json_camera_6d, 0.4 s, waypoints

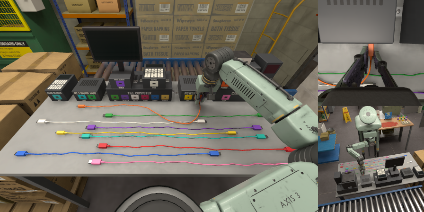R 201 -34 668, 0 50 87, 100 0 0, 14. Base. Head 0 45. Camera 496, 0 -71 -71
{"arm": {"position": [0.201, -0.034, 0.668], "rotation": [-0.001, -0.869, 0.495, 1.000, -0.001, 0.000], "gripper": 0.014}, "base": [0.000, 0.000, 0.000], "head": [0.000, 0.785]}

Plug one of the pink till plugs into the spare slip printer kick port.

{"arm": {"position": [0.201, -0.035, 0.662], "rotation": [-0.001, -0.867, 0.498, 1.000, -0.001, 0.000], "gripper": 0.022}, "base": [0.000, 0.000, 0.000], "head": [0.001, 0.785]}
